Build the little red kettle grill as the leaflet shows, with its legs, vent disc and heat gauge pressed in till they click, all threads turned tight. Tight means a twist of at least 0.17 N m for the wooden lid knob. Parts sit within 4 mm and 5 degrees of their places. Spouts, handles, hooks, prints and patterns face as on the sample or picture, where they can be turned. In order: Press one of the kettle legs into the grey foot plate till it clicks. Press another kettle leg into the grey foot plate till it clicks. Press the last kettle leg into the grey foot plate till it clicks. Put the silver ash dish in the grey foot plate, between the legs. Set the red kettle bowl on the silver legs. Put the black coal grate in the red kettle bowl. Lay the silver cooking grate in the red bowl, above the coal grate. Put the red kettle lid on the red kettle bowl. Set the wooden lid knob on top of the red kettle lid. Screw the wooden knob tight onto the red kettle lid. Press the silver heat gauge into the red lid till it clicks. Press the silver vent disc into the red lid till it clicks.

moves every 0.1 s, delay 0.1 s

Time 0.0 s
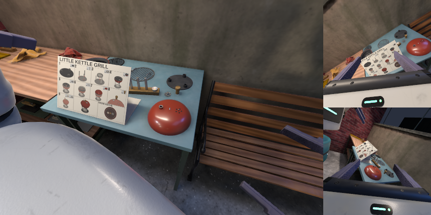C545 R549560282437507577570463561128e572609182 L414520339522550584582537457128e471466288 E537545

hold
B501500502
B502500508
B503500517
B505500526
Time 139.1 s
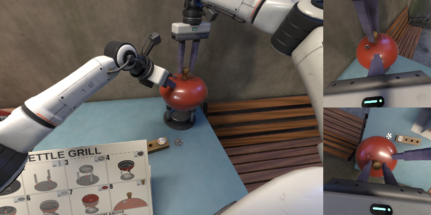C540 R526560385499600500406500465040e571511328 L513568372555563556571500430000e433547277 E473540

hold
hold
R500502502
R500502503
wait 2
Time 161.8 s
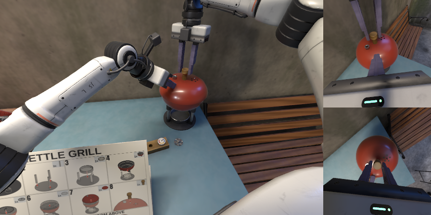C540 R526561386500600500591500459036e569507326 L513569372555563555571500430000e433548277 E473540

R500501501500446500500
R500501501500446500500
R500501501500446500500e500501500
R500501502500446500500
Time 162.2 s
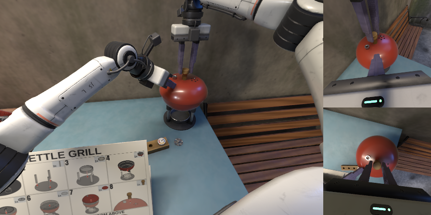C540 R526561386500600500595500530036e570508327 L513569372555563555571500430000e433547277 E473540

R500501502500446500500
R501502501500446500500
R501501501500447500500
R500501501499447500500
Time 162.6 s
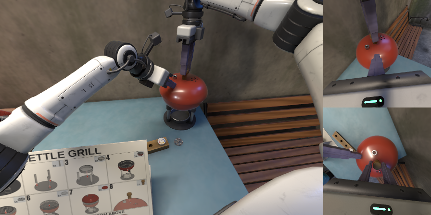C540 R526560386500600501534500594036e570509327 L513568372555563555571500430000e433547277 E473540

R500502502499446500500e498501501
R500502502500446500500
R500501501500446500500
R501501501500446500500
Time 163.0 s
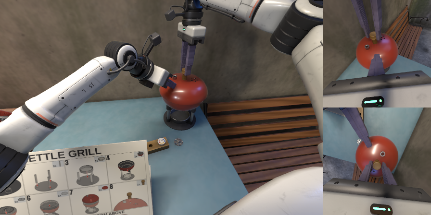C540 R526561386500600500453500588036e570511328 L513569372555563555571500430000e433548277 E473540

R501501502500446500500
R501501502500446500500
R500501501500447500500
R500501501500447500500e499500501
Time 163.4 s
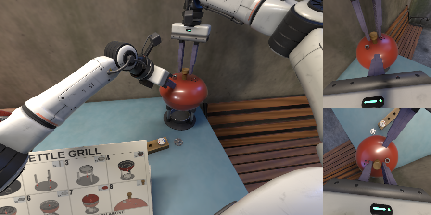C540 R526561386500600500403499526036e570512328 L513569372555563555571500430000e433547277 E473540

R500502501500446500500
R500501502500449500500
R501502502500469500500
R500502501500490500500
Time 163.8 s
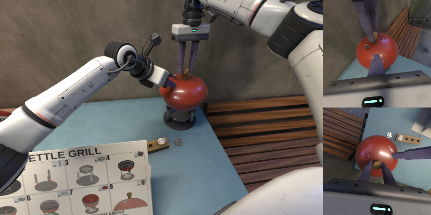C540 R526561386499600500409499460036e570513328 L513569372555563555571500430000e433547277 E473540

hold
R500501501500500500496
hold
hold
hold
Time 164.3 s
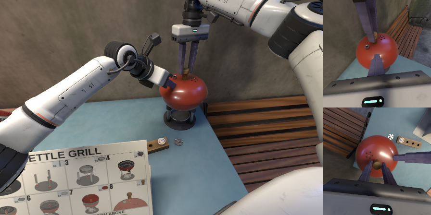C540 R526561386499600500409500458036e571513328 L513569372555563555571500430000e433547277 E473540

hold
R500501502499500500496
hold
R500501502500500500496
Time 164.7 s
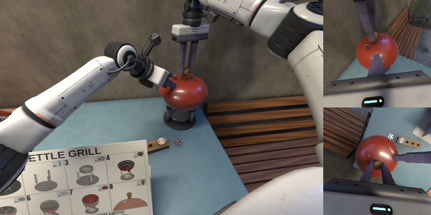C540 R526561386500600500409499458030e570513329 L513569372555563555571500430000e433547277 E473540

hold
hold
R500501502500523500500
R500501502500546500500
R500501502500553500500e500495498
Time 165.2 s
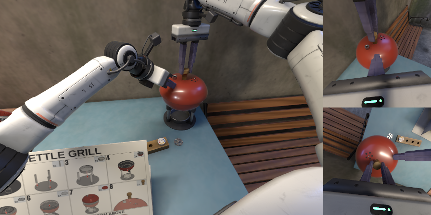C540 R526561386500600500402500482030e570513328 L513569372555563555571500430000e433548277 E473540

R500501502500554500500
R500501502500554500500
R500501502500554500500
R500501502499554500500
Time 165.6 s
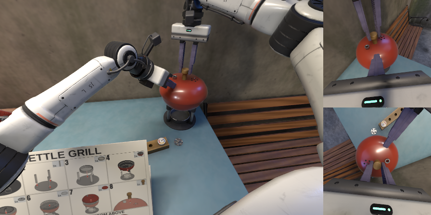C540 R526561386500600500414500551030e570511328 L513569372555563555571500430000e433547277 E473540

R500501502499554500500
R500501501500554500500
R500500501500554500500e499494499
R500500502499554500500
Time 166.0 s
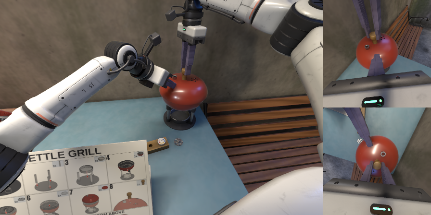C540 R526561386500600500479500598030e570511328 L513569372555563555571500430000e433547277 E473540

R500500502500553500500
R500500502500553500500
R500500502500554500500
R500500501500554500500e499494498
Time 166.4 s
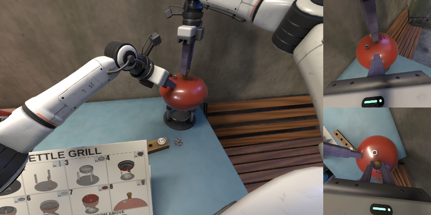C540 R526561386500600500566500576030e570509327 L513569372555563555571500430000e433547277 E473540

R500500501500554500500
R500500502500554500500
R500500502500554500500
R500500502500554500500
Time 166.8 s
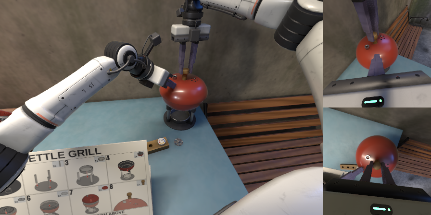C540 R526561386500600500600500503030e569507326 L513569372555563555571500430000e433548277 E473540

R500500502500554500500
R500500502500554500500e498494497
R500500502500554500500
R500500502500554500500
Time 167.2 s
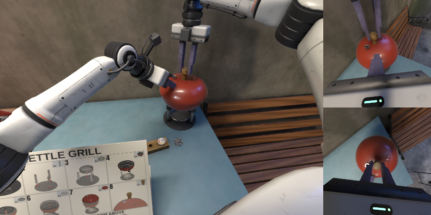C540 R526561386500600500570500428030e569505326 L513569372555563555571500430000e433548277 E473540

R500500501500554500500
R500500501500555500500
R500500502500555500500e497493497
R500501502500556500500
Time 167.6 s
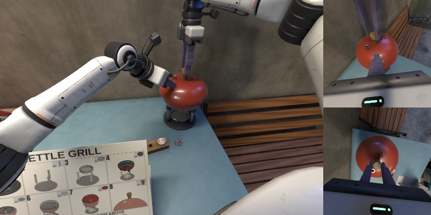C540 R526561385500600500496500400030e568503325 L513569372555563555571500430000e433548277 E473540

R500501501500552501500
R501501501500532500500
R501501500499512500500
hold
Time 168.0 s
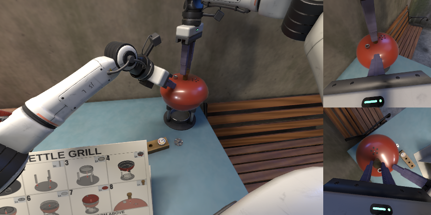C540 R526561386500600501442500419030e568502324 L513569372555563555571500430000e433548277 E473540

hold
R501501500499501500510
R501501500499501500506
hold
